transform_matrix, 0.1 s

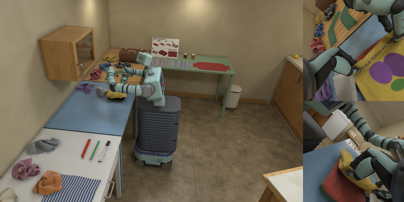R 390 -134 93, 0 44 -90, -1 90 44, 3, tips 13 22 104, 18 37 104, 3 38 105. L 516 -129 93, -4 27 -96, -16 95 27, 1, tips 12 -29 105, 18 -42 105, 3 -42 106. Base. Camera -72 1901 1227, 6 -84 -54, -99 -10 5
right matrix: -1.000 -0.013 0.002 0.390 -0.011 0.897 0.443 -0.134 -0.008 0.443 -0.897 0.093; gripper: 0.003; thumb: 0.013 0.022 0.104; index: 0.018 0.037 0.104; middle: 0.003 0.038 0.105
left matrix: -0.986 -0.164 -0.045 0.516 -0.170 0.948 0.269 -0.129 -0.002 0.273 -0.962 0.093; gripper: 0.001; thumb: 0.012 -0.029 0.105; index: 0.018 -0.042 0.105; middle: 0.003 -0.042 0.106
base: 0.000 0.000 0.000

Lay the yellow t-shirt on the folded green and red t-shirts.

right matrix: -1.000 -0.012 -0.001 0.390 -0.011 0.893 0.450 -0.146 -0.004 0.450 -0.893 0.080; gripper: 0.000; thumb: 0.018 0.059 0.086; index: 0.013 0.015 0.089; middle: 0.005 0.025 0.096
left matrix: -0.983 -0.178 -0.054 0.516 -0.186 0.935 0.303 -0.141 -0.003 0.307 -0.952 0.080; gripper: 0.000; thumb: 0.018 -0.069 0.082; index: 0.014 -0.016 0.089; middle: 0.005 -0.028 0.097
